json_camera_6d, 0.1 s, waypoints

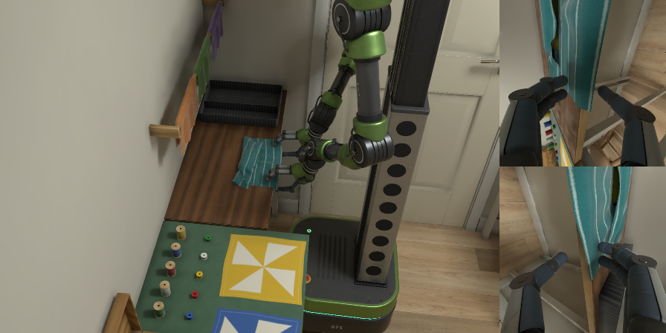R 124 -71 2321, -84 32 44, -53 -67 -52, 45, tips 0 -32 145, 12 30 146, -12 30 146. L 90 60 2166, -84 32 44, 52 68 52, 45, tips 0 31 146, 12 -30 146, -12 -31 146. Base. Camera 1506, 0 -74 -68
{"right": {"position": [0.124, -0.071, 2.321], "rotation": [-0.132, 0.671, -0.730, -0.527, -0.671, -0.522], "gripper": 0.045, "thumb": [0.000, -0.032, 0.145], "index": [0.012, 0.030, 0.146], "middle": [-0.012, 0.030, 0.146]}, "left": {"position": [0.090, 0.060, 2.166], "rotation": [0.131, -0.666, 0.734, 0.524, 0.675, 0.519], "gripper": 0.045, "thumb": [0.000, 0.031, 0.146], "index": [0.012, -0.030, 0.146], "middle": [-0.012, -0.031, 0.146]}, "base": [0.000, 0.000, 0.000]}

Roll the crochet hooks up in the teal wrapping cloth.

{"right": {"position": [0.123, -0.070, 2.322], "rotation": [-0.132, 0.672, -0.729, -0.525, -0.671, -0.524], "gripper": 0.045, "thumb": [0.000, -0.032, 0.145], "index": [0.012, 0.030, 0.146], "middle": [-0.012, 0.030, 0.146]}, "left": {"position": [0.091, 0.060, 2.166], "rotation": [0.132, -0.670, 0.731, 0.535, 0.669, 0.517], "gripper": 0.045, "thumb": [0.000, 0.032, 0.146], "index": [0.012, -0.030, 0.146], "middle": [-0.012, -0.030, 0.147]}, "base": [0.000, 0.000, 0.000]}
